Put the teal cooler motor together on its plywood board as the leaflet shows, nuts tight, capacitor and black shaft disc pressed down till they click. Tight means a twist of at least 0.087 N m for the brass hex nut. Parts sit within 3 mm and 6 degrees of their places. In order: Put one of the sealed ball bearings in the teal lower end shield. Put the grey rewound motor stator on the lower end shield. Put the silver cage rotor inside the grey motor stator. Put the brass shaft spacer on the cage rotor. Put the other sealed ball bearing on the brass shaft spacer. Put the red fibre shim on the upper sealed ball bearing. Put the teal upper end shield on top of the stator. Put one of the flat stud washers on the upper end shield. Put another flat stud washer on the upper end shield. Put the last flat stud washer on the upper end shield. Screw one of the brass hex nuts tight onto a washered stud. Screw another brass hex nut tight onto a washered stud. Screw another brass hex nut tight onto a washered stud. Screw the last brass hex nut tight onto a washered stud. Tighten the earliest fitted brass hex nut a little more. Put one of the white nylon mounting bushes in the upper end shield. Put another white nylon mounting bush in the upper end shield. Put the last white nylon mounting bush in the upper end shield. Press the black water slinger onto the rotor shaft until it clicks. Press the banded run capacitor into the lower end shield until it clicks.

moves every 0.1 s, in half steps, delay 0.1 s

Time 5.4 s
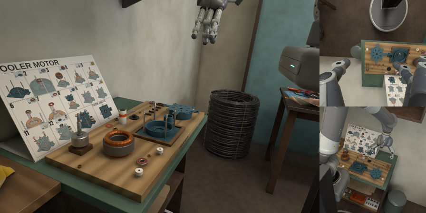C520 R551508467501600500455500410114t500427676i530621660m500564678r470621660e604387402

R450554420500516503500t500508500m500488500
R453552423500516500500t500509500m500488498
R454550425500518500500t500510499m500488492
R452550426498518501500t500510500m500488487
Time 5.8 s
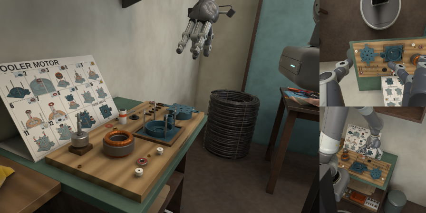C520 R540520449501600501445501417091t500435676i530621660m500550678r470621660e600387404

R453548428498516501500t500510500m500488485e472512530
R456548428498516501500t500509500m500489490
R456546431500516503500t500509498m500490495
R457546433500516503500t500511490m500498498
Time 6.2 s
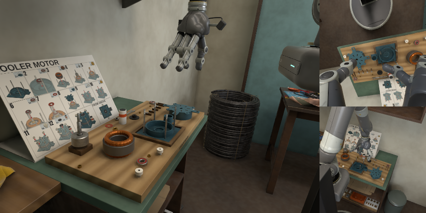C520 R530531433501600500434501425064t500446676i530621660m500533662r470621660e592390410

R460544433500514500500t500512487m500497499
R461544435500514500500t500512484
R460544437500516503500t500511489
R461542439500514503500t500509494
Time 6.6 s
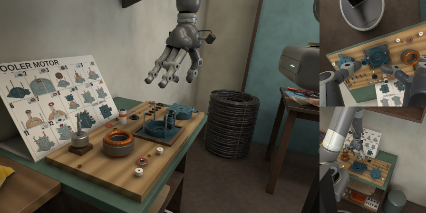C520 R520542418501600500425501433044t500461664i530621660m500529660r470621660e580394413

R461540439498512501500t500503501m500499500
R463542441500512500500t500499504i500502498m500491497r500502498
R464542442501512502500t500495502i500504497m500499500r500504497
R465540444501512502500t500504498m500499500
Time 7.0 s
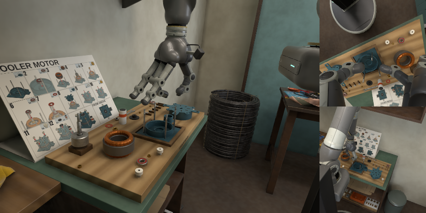C520 R512551405501600500419501442035t500468659i530621660m500526659r470621660e566400412

R466540446500512503500t500504498m500504502
R467542447498512501500
R467540447500510500500
R468540449501508502500m500501500
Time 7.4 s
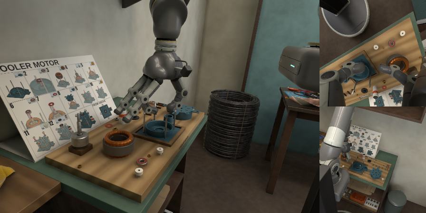C520 R504560393501600500413500450033t500469658i530624657m500526660r470624657e553406407

R470542450500508503500
R472542454500508503500
R475542459500508500500
R477540465500506500500
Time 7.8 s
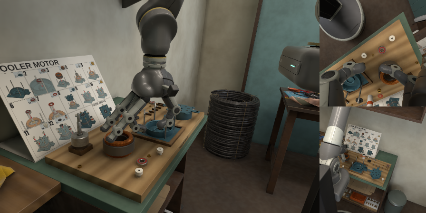C520 R498570382500600500410500456034t500470658i530625657m500527660r470625657e541414399

R482536471500504503500
R486532480500504503500
R492526486e481522491
R497518492500502500500e488516497
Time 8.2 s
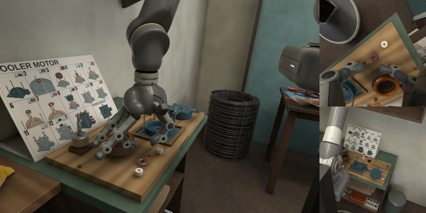C520 R493578375500600500408500460034t500470658i530625657m500527660r470625657e534421394

R498510497e493508497
R500506500
hold
hold
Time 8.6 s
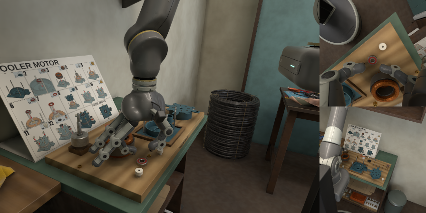C520 R493581374501600500408500461034t500470658i530625657m500527660r470625657e532423394

R500502500
R498512501
R500524503
R500532503
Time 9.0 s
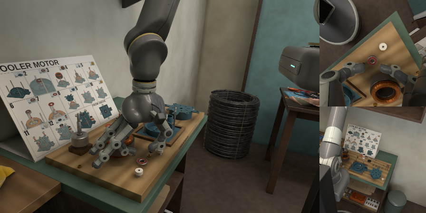C520 R493583374500600500408500461034t500470658i530625657m500527660r470625657e531424393

R500534500
R499524498
R500514500
hold
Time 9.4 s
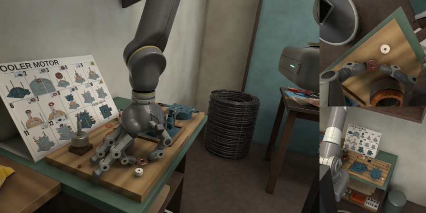C520 R492589374501600500408500461034t500470658i530625657m500527660r470625657e527429392

hold
hold
Rt500505500m500495500
R502500499
Rt500505500m500495500
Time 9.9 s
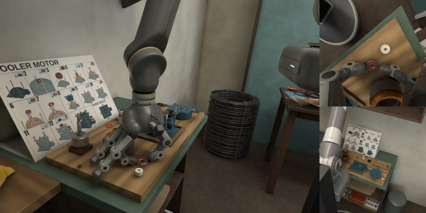C520 R492590374500600500408500461030t500472658i530625657m500525660r470625657e527430392

Rt500504500m500495500
Rm500495500
Rt500499499m500499499
R500500500t500500498i500496503m500496498r500496503
Rt500501498i500493506r500493506
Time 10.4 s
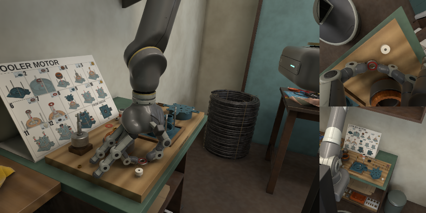C520 R493590374500600500408500461023t500475658i530624657m500521660r470624657e527429392

R500496500t500503498i500493506m500495498r500493506
R500488500i500492506r500492506
R498470501t500504499i500492506r500492506
R498448501i500492506r500492506
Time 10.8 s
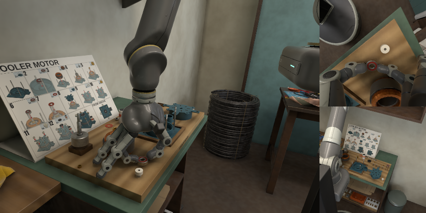C520 R493588374500600500408500461023t500474658i530615664m500520660r470615664e528429392

R501438502i500492505r500492505
R503440505500502500500i500492505r500492505
R506448523500512500500
R511454546500522500500i500494503r500494503
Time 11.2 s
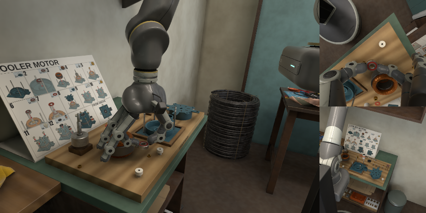C520 R493575375500600500407500462023t500474658i530606671m500521660r470606671e535420394

R519460575500536500500
R524464599500550500500
R526468609499558498500
R529474612499560498500
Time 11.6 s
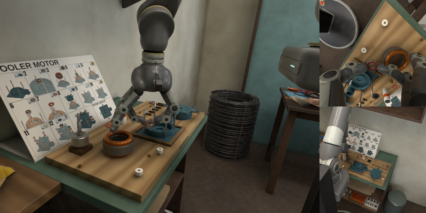C520 R497566393499600500400499493023t500474658i530601673m500521660r470601673e544412401

R530482611499558498500
R527490606500554500500
R522500593500544500500e521500539
R518510570502530499500e510508535
